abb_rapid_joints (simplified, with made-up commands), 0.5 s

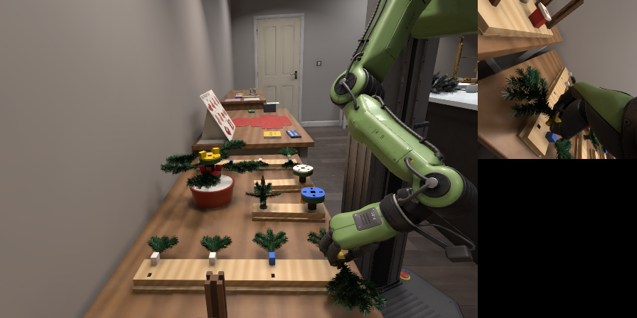R joints -6 32 72 -102 97, 207 -491 805, -43 12 -89, -38 -92 6, 9, tips 15 35 124, 24 59 125, 6 58 125, -10 41 58. Torso joints 850. Base. Camera 537 -828 1170, -88 35 -32, 38 92 -5
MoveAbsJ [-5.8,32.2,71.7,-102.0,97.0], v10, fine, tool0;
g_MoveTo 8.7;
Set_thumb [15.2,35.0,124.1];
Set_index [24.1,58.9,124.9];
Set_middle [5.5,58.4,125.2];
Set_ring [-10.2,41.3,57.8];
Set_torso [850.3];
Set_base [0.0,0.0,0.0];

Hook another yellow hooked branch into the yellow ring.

MoveAbsJ [-11.8,39.9,80.7,-98.8,78.9], v150, fine, tool0;
g_MoveTo 0.0;
Set_thumb [17.0,54.9,116.5];
Set_index [22.5,50.1,121.9];
Set_middle [5.2,48.5,121.0];
Set_ring [-10.2,41.8,56.7];
